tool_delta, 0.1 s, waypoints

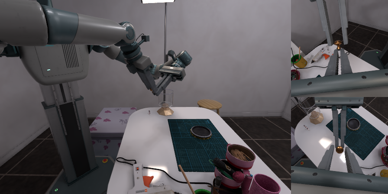R 24 185 601, 39 85 36, 57 8 -82, 35. L 45 214 619, -62 53 -58, -68 0 74, 8. Camera 1272, -1 36 93, 100 3 0

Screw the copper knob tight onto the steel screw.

R500501500500500512465 L500500500500500499492
